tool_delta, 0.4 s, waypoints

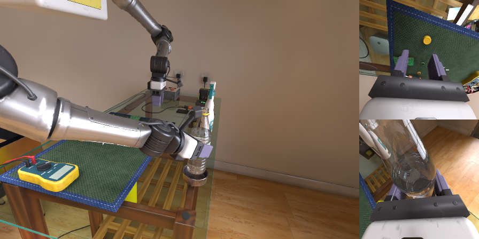R 85 293 502, 73 41 55, 60 0 -80, 59. L -84 274 860, 0 100 0, -13 0 -99, 46. Base. Camera 421, 3 38 92, 100 -8 0

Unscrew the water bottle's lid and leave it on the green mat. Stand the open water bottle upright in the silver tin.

R491500504500500500494 L500500500 B500500500
